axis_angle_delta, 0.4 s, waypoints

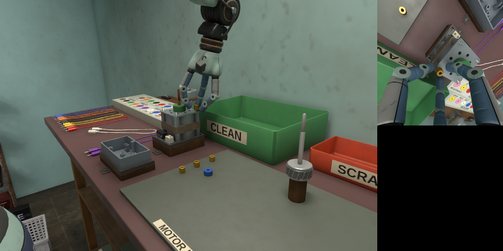R 529 142 124, -19 19 -96, -16 96 22, 26, tips 0 -21 146, 18 11 147, -18 10 146. Base. Camera 93 -427 300, 55 77 -31, 80 -59 -5

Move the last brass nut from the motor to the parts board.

position: 0.0 0.0 0.0; rotation: -0.20 0.17 -0.97 54.4; gripper: 2.1; thumb: 0.0 0.5 0.1; index: -0.5 -0.3 0.0; middle: 0.4 -0.2 0.0
